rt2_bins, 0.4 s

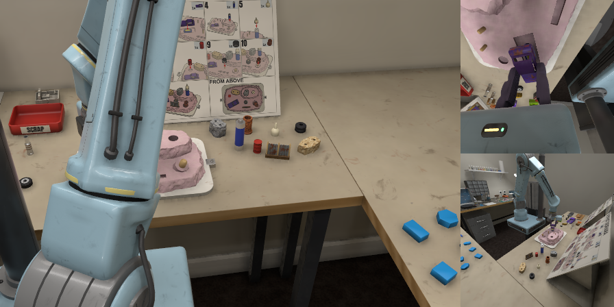R 62 399 77, 0 0 -100, 41 -91 0, 29. Camera 134 -321 631, 17 77 -61, 98 -18 4

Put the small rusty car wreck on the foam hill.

0 129 128 110 125 127 128 172
